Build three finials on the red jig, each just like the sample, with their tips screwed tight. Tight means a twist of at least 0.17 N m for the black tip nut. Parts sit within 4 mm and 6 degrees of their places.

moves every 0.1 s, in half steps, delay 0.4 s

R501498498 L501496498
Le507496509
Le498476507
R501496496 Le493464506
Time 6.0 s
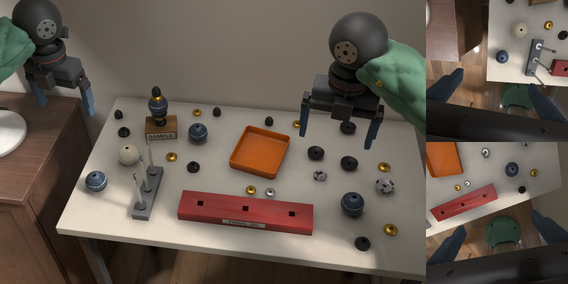C545 R557653404500600500595500469110e640645321 L418662441500600500595500469110e332649358

Le493462506
Le495466505
Le498466507
Le500466508
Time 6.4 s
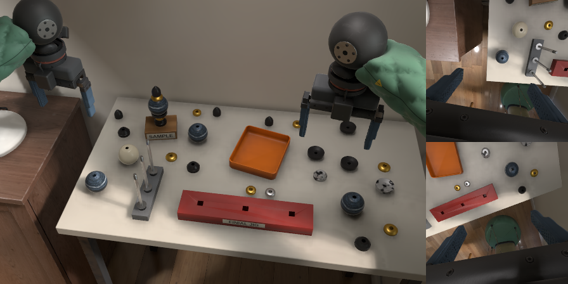C545 R557653404500600500595500469110e640645321 L418662441500600500595500469110e331646358

Le500472506
Le500470506
Le500470506
Le502470508
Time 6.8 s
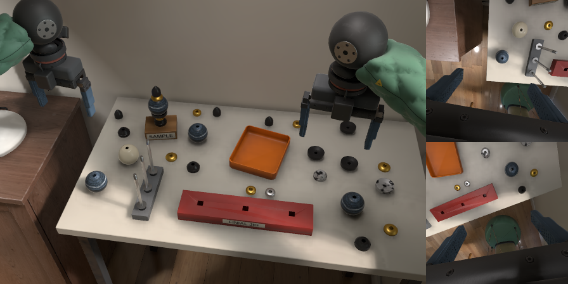C545 R557653404500600500595500469110e640645321 L418662441500600500595500469110e328637357

Le505474509
Le505474509
Le505472509
Le507474510
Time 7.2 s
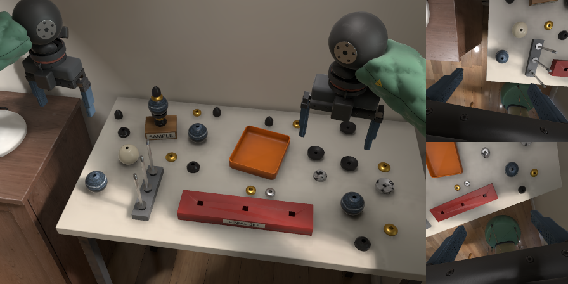C545 R557653404500600500595500469110e640645321 L418662441500600500595500469110e326630356

Le504474507
Le504474507
L501496496e507472510
Le507476510
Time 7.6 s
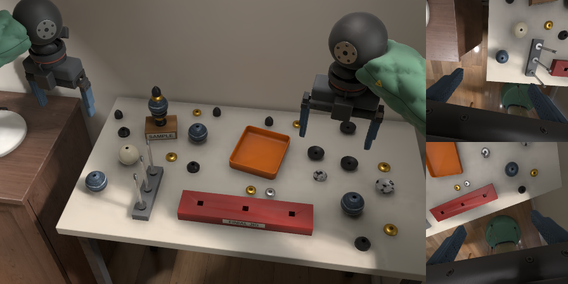C545 R557653404500600500595500469110e640645321 L418662441500600500595500469110e325623356

Re493502506 Le509474510
Le511472511
Le509474510
Le511472511
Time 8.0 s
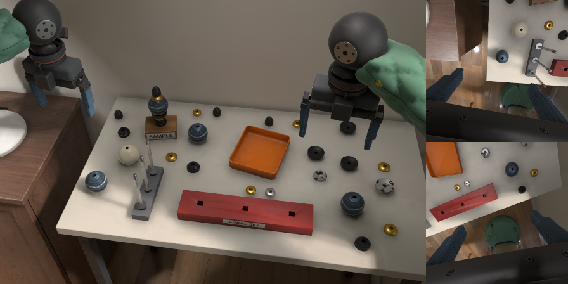C545 R557653404500600500595500469110e640645321 L418662441500600500595500469110e324616356

Le511472511
Le511474511
Le511472511
Le514470513
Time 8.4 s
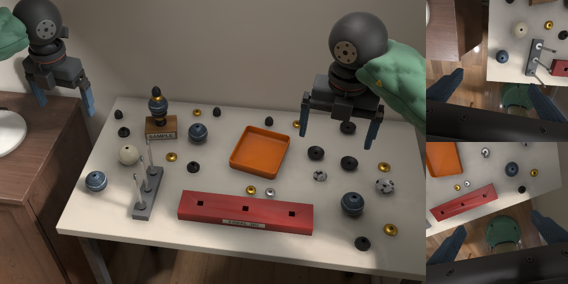C545 R557653404500600500595500469110e640645321 L418662441500600500595500469110e324610355

Le513468511
Le513468511
Le513470511
Le516466512
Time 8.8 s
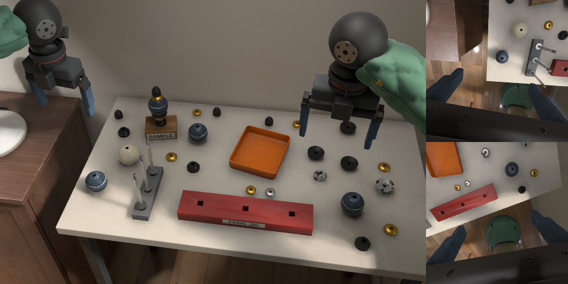C545 R557653404500600500595500469110e640645321 L418662441500600500595500469110e324604355

Le518464514
Le518460512
Le520460513
Le520462513
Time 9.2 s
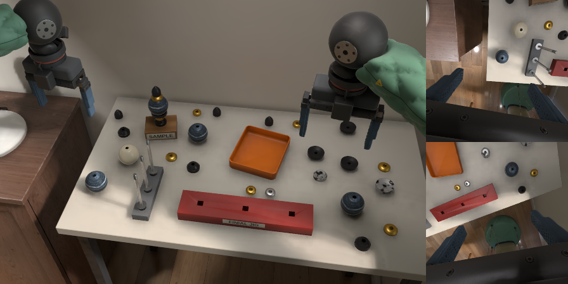C545 R557653404500600500595500469110e640645321 L418662441500600500595500469110e325598355

Le520460511
Le522458513
Le525458514
hold
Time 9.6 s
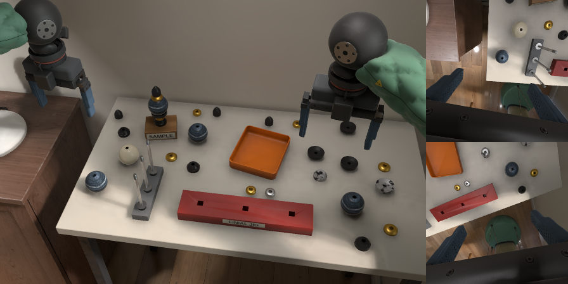C545 R557653404500600500595500469110e640645321 L418662441500600500595500469110e326590354

hold
hold
hold
hold
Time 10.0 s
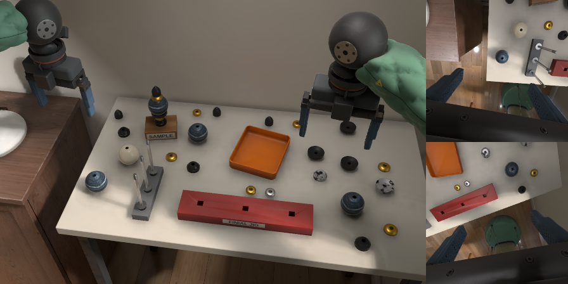C545 R557653404500600500595500469110e640645321 L418662441500600500595500469110e328582354

L503496495 B500501500
L505496495 B501502500
L506496492
L507496494 B501502500
L508496492 B502504500
L508496492 B502505500
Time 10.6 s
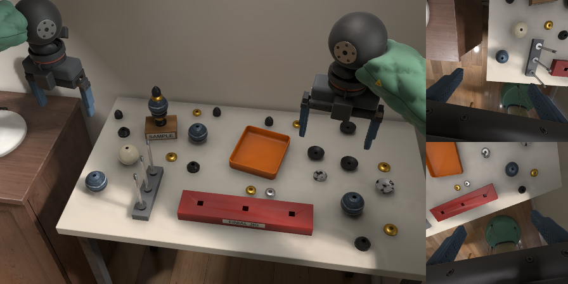C545 R557653404500600500595500469110e640645321 L418662441500600500595500469110e328582354

L508496492 B502505500
L509496489 B502505501
L513494486 B503506501
L515496486e519488516 B503506500
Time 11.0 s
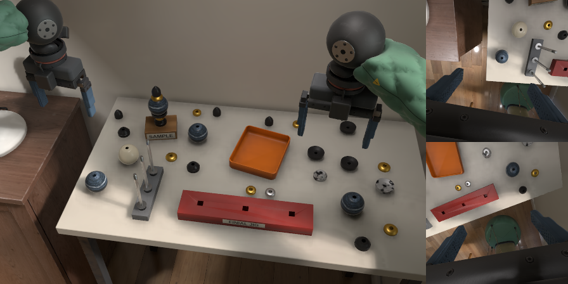C545 R556653404500600500595500469110e639645322 L418662441500600500595500469110e327581355

L515496488 B503506500
L515496488 B503507500
L515496486 B504508500
L516498483 B504509500
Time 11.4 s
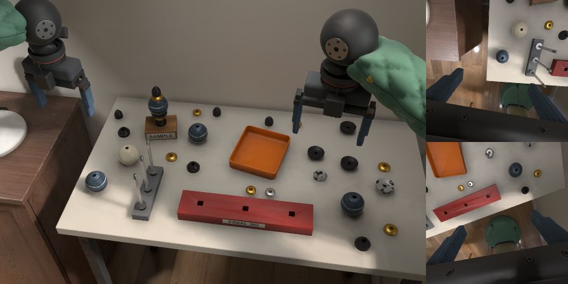C545 R554653406500600500595500469110e637645324 L418662440500600500595500469110e325581357

L516498483 B504510501
L518498483 B504510501
L520496482 B505510500
L521496480 B505511500
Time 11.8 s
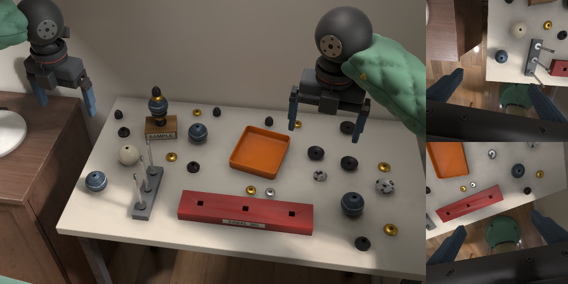C545 R552653408500600500595500469110e635645326 L419662441500600500595500469110e324580359

L523494479 B505511501
L521496480500502500500e519488518 B505511501
L521496480 B506512500
L523496479 B506513500
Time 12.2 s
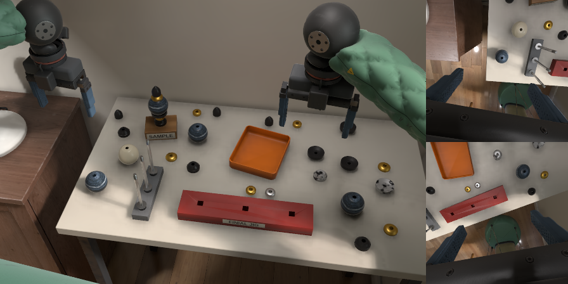C545 R548653411500600500595500470110e631645330 L418662440500600500595500470110e321580363

L525498479 B506513501
L525496479 B506513501
L525496477 B506514501
L527496476 B506514500
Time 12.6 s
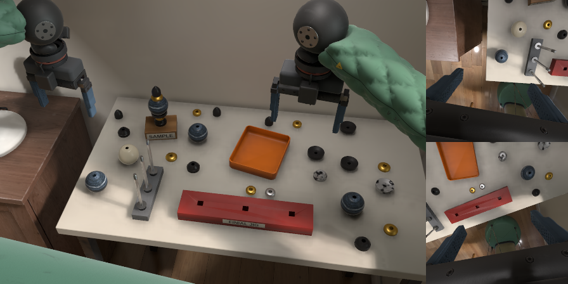C545 R544653415500600500595500470110e627645333 L419662440500600500595500469110e319578367

L529496476e527488522 B507514500
L531494475e526484520 B507515501
L529496476e526486520 B507515501
L526498474 B507515500
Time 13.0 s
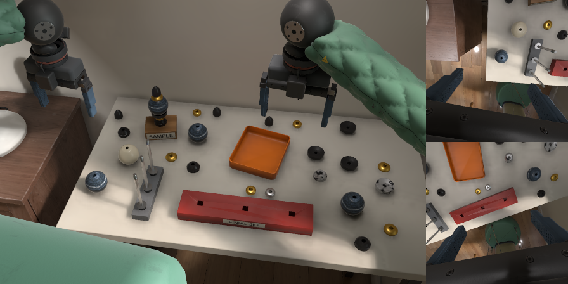C545 R539653420500600500595500470110e623645338 L419662440500600500595500469110e315577372

L528496474 B507516501
L530496473 B507516501
L528496474 B507516501
L530496473 B507516500
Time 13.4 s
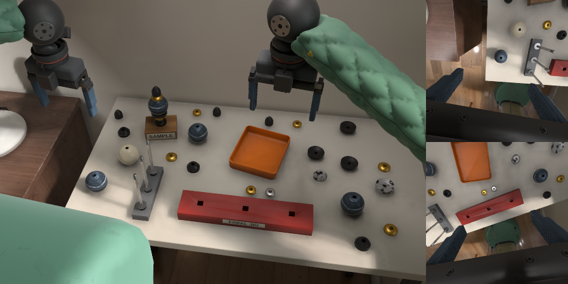C545 R534653424500600500595500470110e618645343 L419662440500600500595500469110e313574378

L530496473500502500500e528486521 B508516500
L532498473 B508516501
L532496473 B507517501
L530496473 B507517501
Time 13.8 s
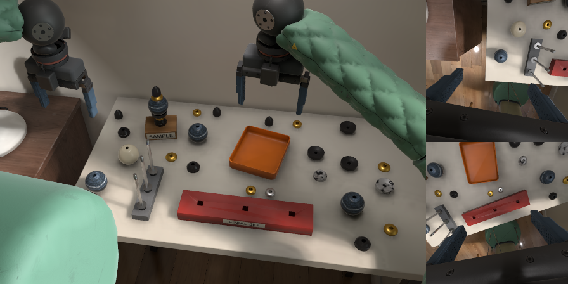C545 R528653428500600500595500470110e612645348 L419662440500600500595500469110e310573385

L530496471 B508517501
L532498471 B508516501
L532498473e535486522 B508517500
L532496473 B508517500
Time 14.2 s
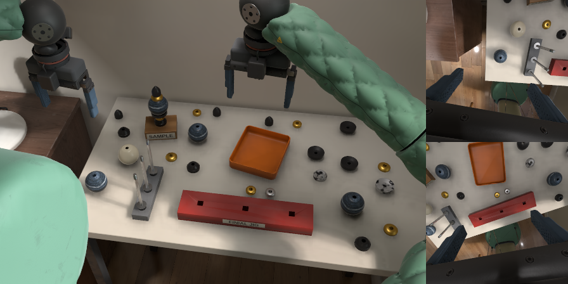C545 R522653434500600500596500470110e606645353 L420662440500600500595500469110e308570392

L532496473 B507517501
L530496472 B507516501
L530496472 B508516501
L530496474 B508516501
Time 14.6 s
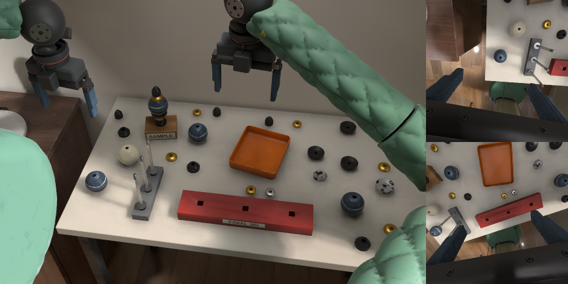C545 R516653440500600500596500471110e600645359 L420662440500600500595500469110e306568400

L532498473500502500500e537488523 B507517501
L530498474 B507516500
L530496472 B508516500
L530496474 B507516501
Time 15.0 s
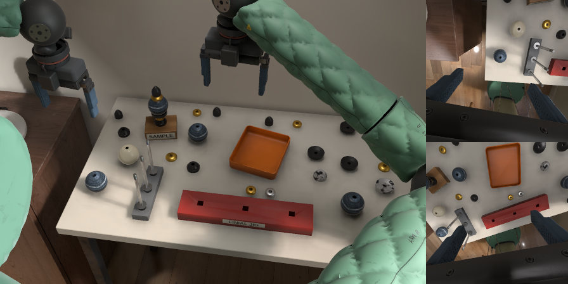C545 R510653445500600500596500471110e594645364 L420662440500600500595500469110e305566407

L530496474 B507516501
L528498474 B507515500
L527498477e534490518 B507515500
L529496476 B507515501
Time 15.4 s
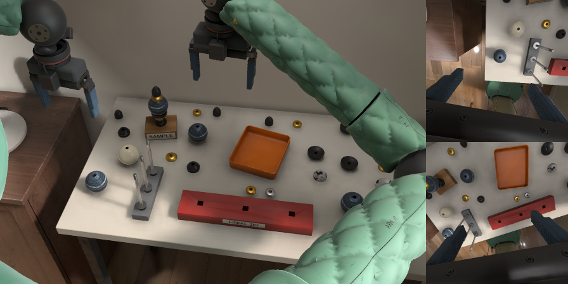C545 R504653450500600500596500471110e589645369 L420662440500600500595500469110e305563415

L527494475 B507514501
L527496477 B506514501
L527498477 B506514501
L523498478 B506513500
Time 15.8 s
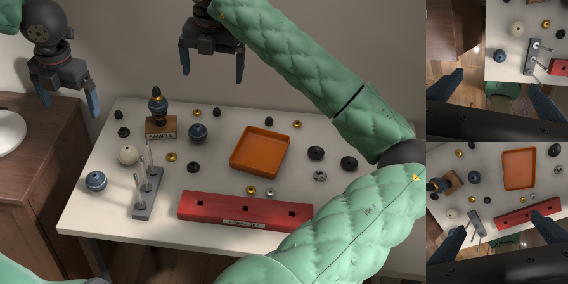C545 R498653455500600500596500471110e583645374 L421662440500600500595500469110e304561422

L523498478 B506513500
L525498477e533496516 B506513501
L524498480e533494514 B506512501
L522496480500502500500 B505512500
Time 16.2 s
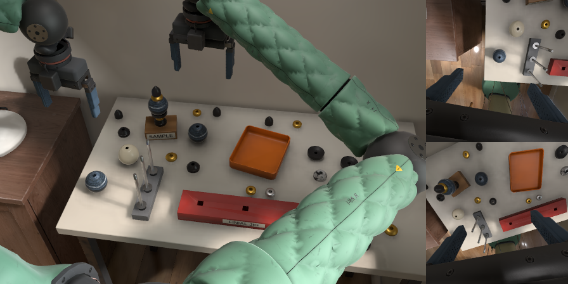C545 R493653459500600500596500471110e578645379 L421662440500600500595500469110e305559428

L522496480 B505511500
L520496481 B505511500
L520498482 B505511501
L518498483 B504510501
